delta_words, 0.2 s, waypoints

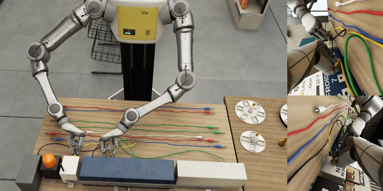R -302 1196 640, -2 57 -82, 100 -1 -3, 0, tips 17 41 134, 18 57 136, 7 48 72, -11 45 65. L -145 1195 614, -3 55 -83, 100 0 -4, 4, tips 16 -33 134, 18 -59 136, 7 -48 68, -11 -47 60. Base. Camera 1246, 2 76 65, 100 -3 0

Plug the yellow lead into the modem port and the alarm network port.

R left 2 near 11 tipaway 0 open 1t501515495i504481493m500500499r500501498 L down 1 near 3 close 4t509480494i503519492m500500500r500501500 B500500500
